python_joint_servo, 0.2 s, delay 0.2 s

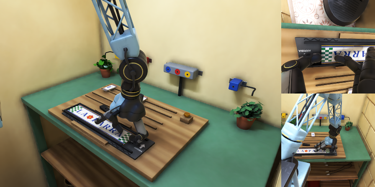R joints 29 36 5 125 8 24 -139, 517 -178 862, -4 14 -99, -29 95 15, 36, tips 0 -31 158, 30 120 161, 0 28 160, -30 122 160. Torso joints 541. Camera 231 -704 1330, 49 75 -45, 84 -55 1
arm.servo_j([0.515, 0.631, 0.093, 2.190, 0.141, 0.424, -2.432])
arm.gripper.move(0.036)
arm.move_thumb(0.000, -0.031, 0.158)
arm.move_index(0.030, 0.120, 0.161)
arm.move_middle(0.000, 0.028, 0.160)
arm.move_ring(-0.030, 0.122, 0.160)
torso.move(0.541)

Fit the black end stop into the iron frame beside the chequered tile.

arm.servo_j([0.451, 0.566, 0.074, 2.216, 0.156, 0.449, -2.376])
arm.gripper.move(0.050)
arm.move_thumb(0.000, -0.039, 0.161)
arm.move_index(0.030, 0.125, 0.157)
arm.move_middle(0.000, 0.037, 0.163)
arm.move_ring(-0.030, 0.127, 0.156)
